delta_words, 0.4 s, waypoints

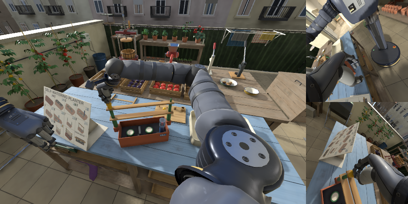R -229 377 452, 0 100 0, -80 0 60, 0, tips 16 45 121, 23 55 124, 6 53 122, -10 40 62, -21 40 56. L -376 367 207, 0 100 1, -98 0 19, 31, tips 16 -24 125, 24 -70 126, 6 -70 125, -10 -40 66, -21 -39 59. Base. Head -46 40. Camera 682, 0 65 76, 100 0 0

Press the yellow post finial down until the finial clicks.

R right 6 down 24 near 2 tipnear 1 tipright 2t500497501i500499500m500502502r500501497l500501498 L down 1 away 2 tipaway 0 open 1i500500500m500501499r500500499l500500499 B500500499 E502500
